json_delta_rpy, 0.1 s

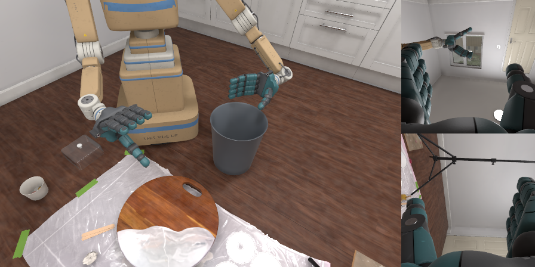R 735 -21 563, 75 67 -2, 0 3 100, 156, tips 0 -96 181, 43 93 183, 14 93 183, -14 93 183, -43 93 183. L 440 439 475, 53 -85 0, 85 53 0, 149, tips 0 86 184, 43 -89 185, 14 -89 185, -14 -89 185, -43 -89 185. Camera 1235 99 1095, -69 11 -72, 15 99 0

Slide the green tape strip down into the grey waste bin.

{"left": {"grip": 1.00}}
